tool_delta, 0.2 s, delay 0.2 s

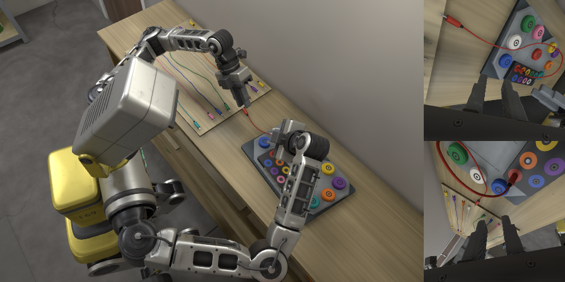R 174 787 483, -27 76 59, -28 53 -80, 24. L 93 789 615, 37 83 -43, 63 -56 -54, 24. Base. Camera 928, -1 86 51, 100 1 0

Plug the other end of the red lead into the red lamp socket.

R477451572505495551500 L505452478499488451500 B500500500
